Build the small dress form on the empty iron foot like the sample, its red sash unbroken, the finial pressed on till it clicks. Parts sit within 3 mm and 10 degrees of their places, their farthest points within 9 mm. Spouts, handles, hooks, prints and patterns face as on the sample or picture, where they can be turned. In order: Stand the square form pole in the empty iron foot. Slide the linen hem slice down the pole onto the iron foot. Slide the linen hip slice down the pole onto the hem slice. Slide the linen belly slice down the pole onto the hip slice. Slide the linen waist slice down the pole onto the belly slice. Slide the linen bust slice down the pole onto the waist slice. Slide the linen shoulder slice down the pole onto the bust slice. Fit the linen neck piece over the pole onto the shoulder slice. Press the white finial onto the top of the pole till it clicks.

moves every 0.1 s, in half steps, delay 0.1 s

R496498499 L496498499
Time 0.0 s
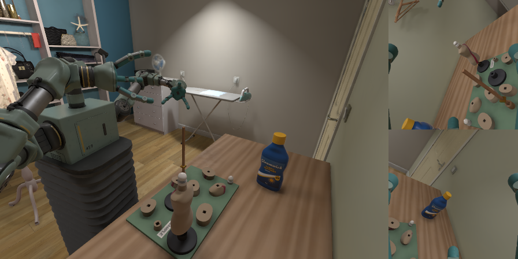C524 R455525407588507547548480414142t500418647i571541647m429541647e393558321 L474564499500507400406534502142t500582647i571459647m429459647e408550580

B500503498
B499511491
B498523482
B497535472
B496544465
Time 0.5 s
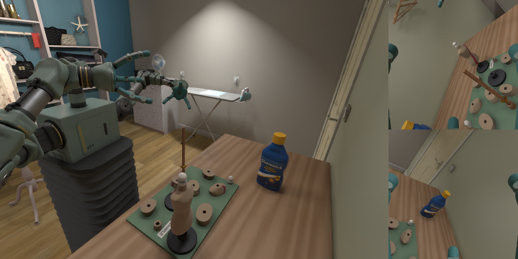C524 R454525408590507543544480412142t500418647i571541647m429541647e390558327 L478563499496507400406534507142t500582647i571459647m429459647e416550586

B496552459
B496557456
B496560453
B496559453
B496556455
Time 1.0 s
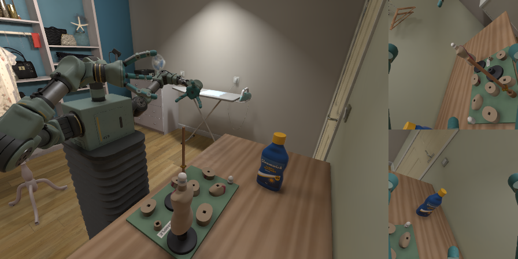C524 R459524423596507529530480407142t500418647i571541647m429541647e381558351 L496564509480507402408534521142t500582647i571459647m429459647e447550602

B496551460
B497544465
B498534473
B498523482
B498511491
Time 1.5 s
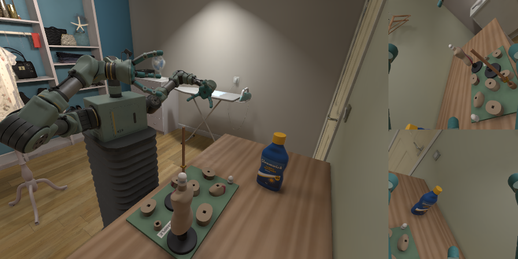C524 R463525432598508518519480404142t500418647i571541647m429541647e376558368 L509564513469506405411534531142t500582647i571459647m429459647e471550611

hold
hold
hold
hold
hold
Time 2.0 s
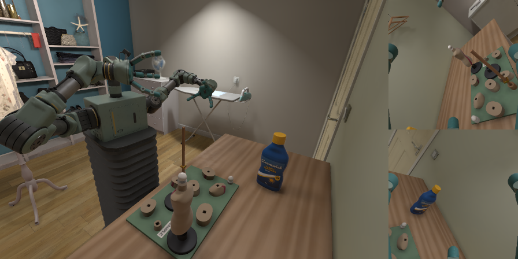C524 R461525431598507517518480404142t500418647i571541647m429541647e376558369 L508563512469507405411534532142t500582647i571459647m429459647e471550611

hold
hold
L495496499
hold
hold
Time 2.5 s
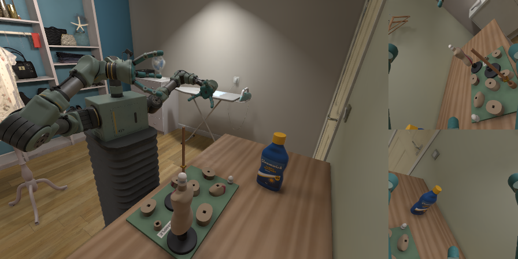C524 R462525431598507517518480404142t500418647i571541647m429541647e376558369 L509564513469507405411534532142t500582647i571459647m429459647e472550611

hold
L496504498499502491500t500497500i498501500m502501500
L496510493497502483500t500489500i490506500m510506500
L491518484496506470500t500488500i490506500m510506500
L488522479496508461500t500490500i490506500m510506500
